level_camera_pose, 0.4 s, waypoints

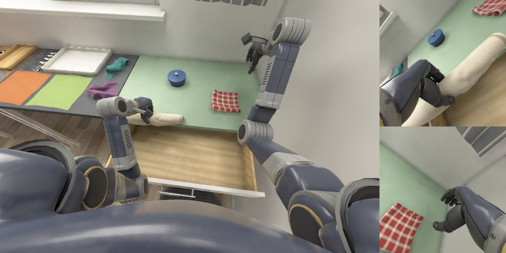R 276 364 535, 2 99 14, 12 -14 98, 60, tips 15 9 124, 21 84 125, 4 84 125, -13 84 122, -27 87 109. L -200 525 369, 1 100 5, -27 5 -96, 37, tips 20 -4 124, 19 -57 127, 3 -55 127, -13 -53 122, -28 -101 104. Base. Head 7 60. Camera 1396, 0 87 50, 100 0 0
R569591384502599514512486598060t500500500i500500500m500500500r500500500l500500500 L450631342501600505473505404037t500500500i500500500m500500500r500500500l500500500 B500500500 E500500

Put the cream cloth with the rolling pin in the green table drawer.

L452634330501600504473504404022t497460493i501524490m502514493r501505498 E497499
